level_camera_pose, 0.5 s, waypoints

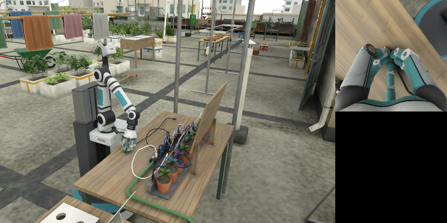R -266 965 1504, -19 93 -31, 49 37 79, 15, tips 0 -18 145, 10 -4 145, 9 10 143, -10 10 143, -12 -6 145. Base. Camera 983, 1 40 92, 100 -3 0
R434741626481593469549537579015t500500500i500500500m500500500r500500500l500500500 B500500500

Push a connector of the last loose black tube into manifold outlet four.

R434730626481594470549535580032t500533473i457514448m474466456r527467457l544517449
